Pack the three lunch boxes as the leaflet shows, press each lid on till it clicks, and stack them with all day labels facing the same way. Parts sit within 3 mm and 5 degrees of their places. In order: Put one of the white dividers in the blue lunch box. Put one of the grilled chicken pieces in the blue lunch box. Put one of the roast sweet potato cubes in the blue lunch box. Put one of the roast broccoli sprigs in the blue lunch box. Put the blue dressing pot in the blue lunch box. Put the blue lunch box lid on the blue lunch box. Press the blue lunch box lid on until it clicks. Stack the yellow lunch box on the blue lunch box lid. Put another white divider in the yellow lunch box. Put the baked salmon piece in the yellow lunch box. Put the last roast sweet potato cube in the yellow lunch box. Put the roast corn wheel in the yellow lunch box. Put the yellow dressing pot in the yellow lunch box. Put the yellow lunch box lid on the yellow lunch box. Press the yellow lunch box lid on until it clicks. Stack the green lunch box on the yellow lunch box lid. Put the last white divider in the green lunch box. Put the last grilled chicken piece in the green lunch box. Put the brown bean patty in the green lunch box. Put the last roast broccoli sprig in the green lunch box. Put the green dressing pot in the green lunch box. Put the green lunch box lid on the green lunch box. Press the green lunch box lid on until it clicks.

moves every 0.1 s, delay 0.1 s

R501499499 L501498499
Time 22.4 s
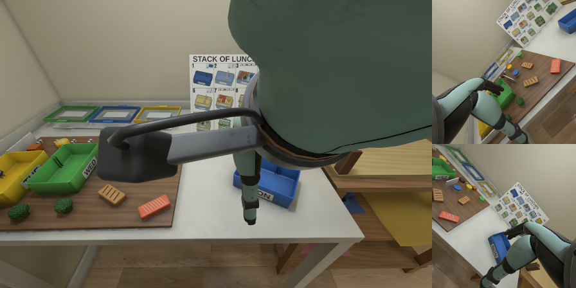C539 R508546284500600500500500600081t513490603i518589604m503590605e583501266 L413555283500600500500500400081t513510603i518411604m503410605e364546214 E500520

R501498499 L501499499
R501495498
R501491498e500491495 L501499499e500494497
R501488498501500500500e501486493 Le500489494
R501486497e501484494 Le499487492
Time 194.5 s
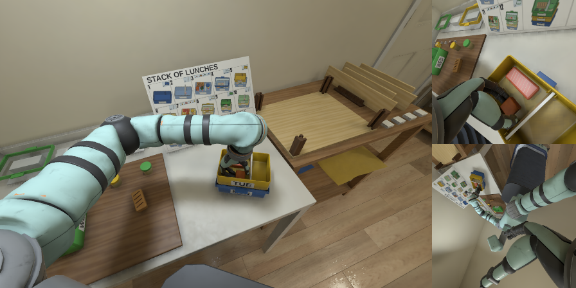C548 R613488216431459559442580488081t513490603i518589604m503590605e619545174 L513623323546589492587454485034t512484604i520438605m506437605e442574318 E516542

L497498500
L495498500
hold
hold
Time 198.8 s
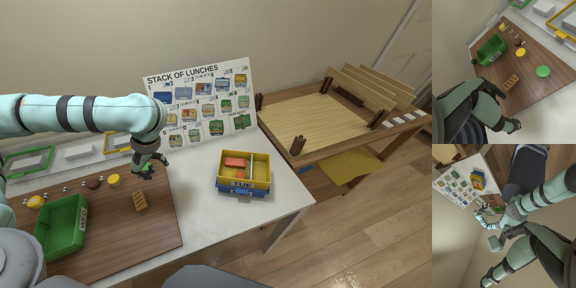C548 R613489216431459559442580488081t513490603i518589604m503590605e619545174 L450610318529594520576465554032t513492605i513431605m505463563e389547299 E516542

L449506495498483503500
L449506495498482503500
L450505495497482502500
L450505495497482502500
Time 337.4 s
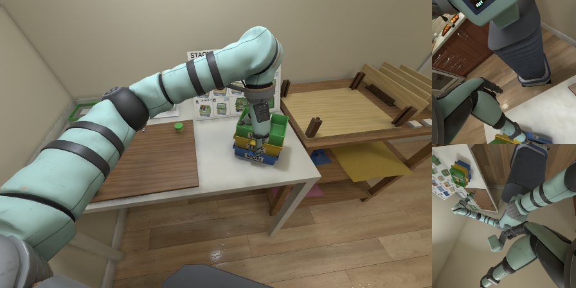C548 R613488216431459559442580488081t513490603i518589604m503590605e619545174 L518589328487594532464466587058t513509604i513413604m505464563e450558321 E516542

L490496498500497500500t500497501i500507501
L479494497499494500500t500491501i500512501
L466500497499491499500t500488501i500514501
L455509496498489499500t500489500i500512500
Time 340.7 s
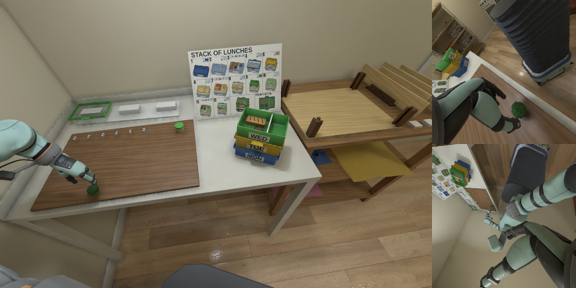C548 R613488216431459559442580488081t513490603i518589604m503590605e619544174 L390625318483599501402483505031t513491604i513431605m505463563e366559253 E516542

L501499500
hold
hold
hold
L500506500
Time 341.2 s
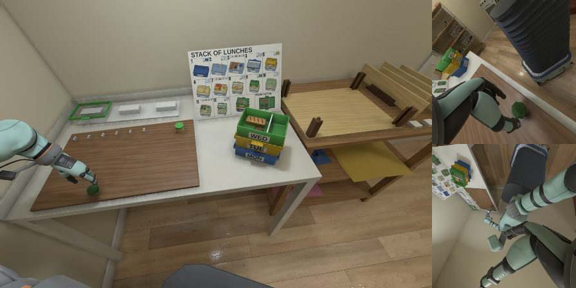C548 R613488216431459559442580488081t513490603i518589604m503590605e619544174 L391625318483599501402483505031t513491604i513431605m505463563e366559253 E516542

L499514500
L499517499
L500516499
L500513499
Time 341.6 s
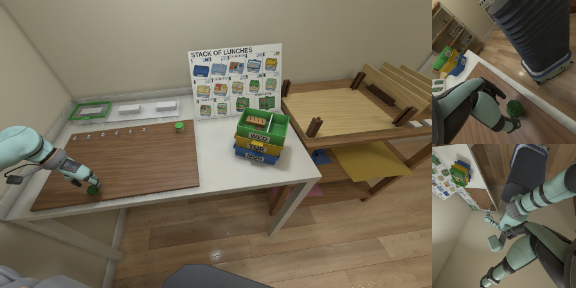C548 R613488216431459559442580488081t513490603i518589604m503590605e619544174 L390631318483599501402483505031t513491604i513431605m505463563e366562254 E516542

L500509500
L500505500
hold
hold
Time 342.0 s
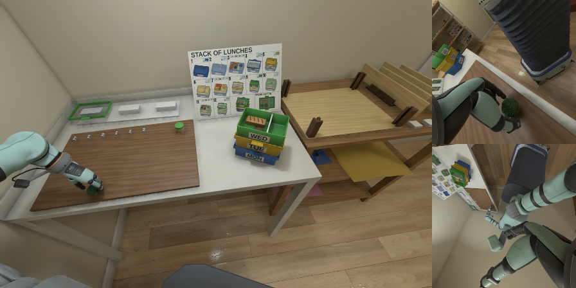C548 R613488216431459559442580488081t513490603i518589604m503590605e619544174 L391635319483599501402483505031t513491604i513431605m505463563e367566254 E516542

L500498499t500496500i500503500
Lt500491500i500508500
Lt500498500i500504500
Lt500494499i500505499m500500499
Lt500499500i500503500
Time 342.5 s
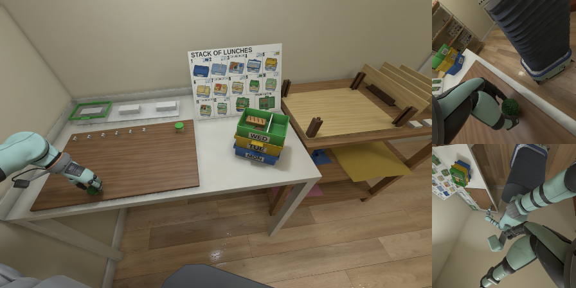C548 R613488216431459559442580488081t513490603i518589604m503590605e619544174 L391635318483599501402483505023t513486604i513436606m505463563e367566254 E516542

Lt500496500i500505500
Lt500497500i500501500
Lt500498500i500502500
Lt500494499i500506499m500500499
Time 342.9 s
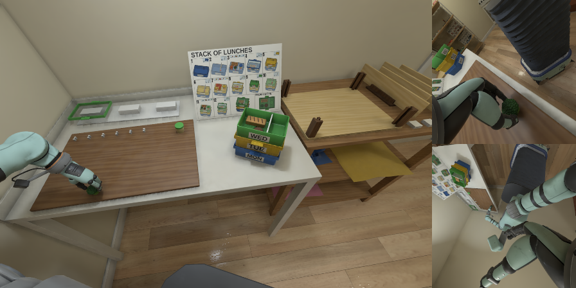C548 R613488216431459559442580488081t513490603i518589604m503590605e619544174 L391635318483599501402483505021t513484604i513438605m505463562e367566254 E516542

Lt501489498i501512498m500500497
Li501512497
Lt501487498i502513497m500500497
Lm500500497
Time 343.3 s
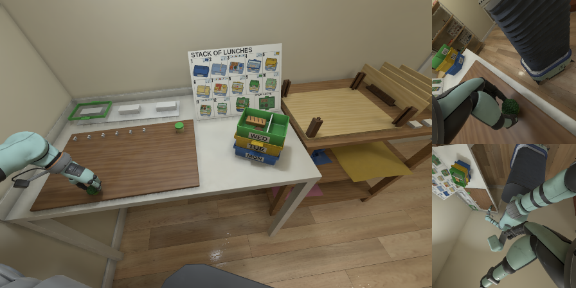C548 R613488216431459559442580488081t513490603i518589604m503590605e619544174 L391635318483599501402483505019t513483604i513440605m505463559e367565254 E516542

hold
Lt501487497m500500497
L500497500
L501488500
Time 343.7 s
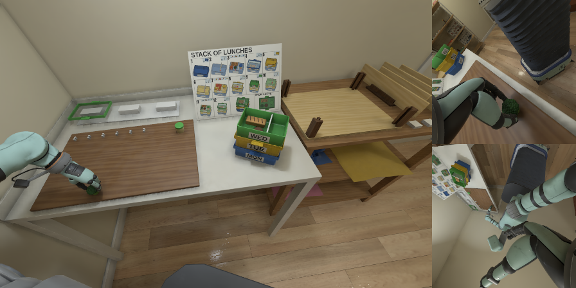C548 R613488216431459559442580488081t513490603i518589604m503590605e619544174 L391635318483598501402483505018t513483604i513440605m505463556e367565254 E516542

L505478501m500500498
L518475505500498500500
L532476511500496500500
L542479514500495500500m500499499e503482520
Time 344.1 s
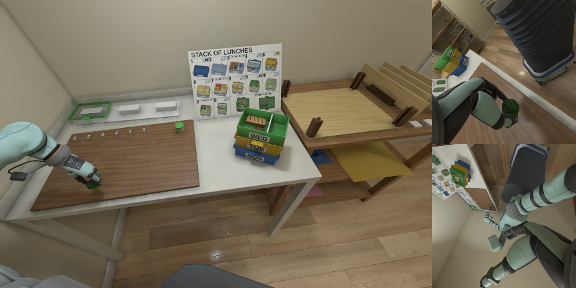C548 R613488216431459559442580488081t513490603i518589604m503590605e620544174 L396626320482598501402482503018t513483604i513440605m505463554e367561255 E516542

L547482516500494500500e505484525
L548483517500494499500
L548483516500495499500
L548484516501495499500
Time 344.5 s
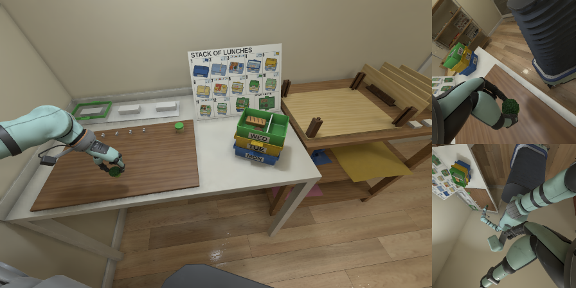C548 R613488216431459559442580488081t513490603i518589604m503590605e619544174 L416619327482598499402482495019t513483604i513440605m505462553e369554265 E516542

L549484517501494499500
L549484517501494499500
L549484516501495499500
L549484516500495499500
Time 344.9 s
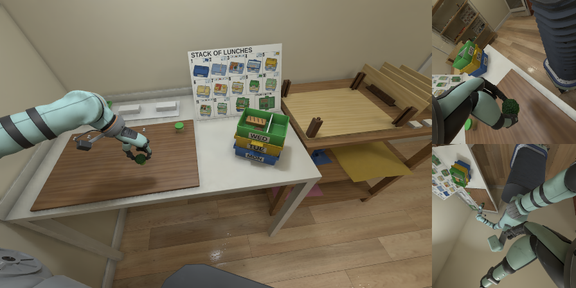C548 R613488216431459559442580488081t513490603i518589604m503590605e619544174 L437613334482598498403481487019t513483604i513440605m505462553e374559278 E516542

L549483516500494499500
L549483516501494499500
L548483516501495499500
L548484516501495499500
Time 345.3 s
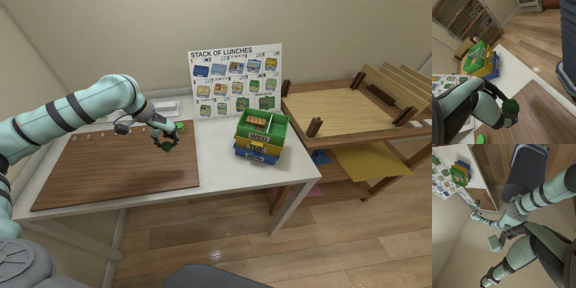C548 R613488216431459559442580488081t513490603i518589604m503590605e619544174 L459606342482598496404482478019t513483604i513440605m505462553e385565294 E516542

L548484516501495499500
L548483516501495499500
L548484516501494500500
L548484515501494500500
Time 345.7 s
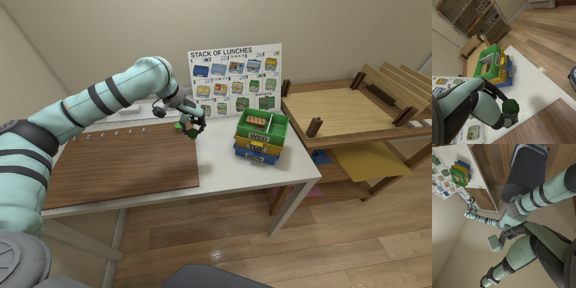C548 R613488216431459559442580488081t513490603i518589604m503590605e619544174 L480599349483598494406482471019t513483604i513440605m505462553e402566308 E516542

L548484515501495499500
L548484516501495499500
L547484516501494499500e550494515
L547485516501494499500
